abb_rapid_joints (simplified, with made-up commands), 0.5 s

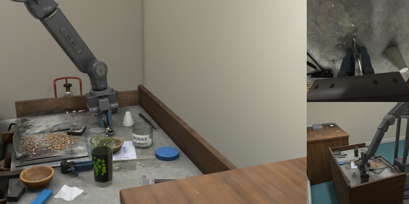R joints -15 114 32 -4 28 108, 500 78 464, 10 0 -99, 99 0 10, 17. Camera 312 -1017 892, 30 90 -31, 95 -31 0
MoveAbsJ [-15.0,113.9,32.2,-3.6,28.2,107.9], v10, fine, tool0;
g_MoveTo 17.0;

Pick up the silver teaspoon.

MoveAbsJ [-15.0,114.2,31.5,-3.5,28.7,107.8], v10, fine, tool0;
g_MoveTo 0.0;
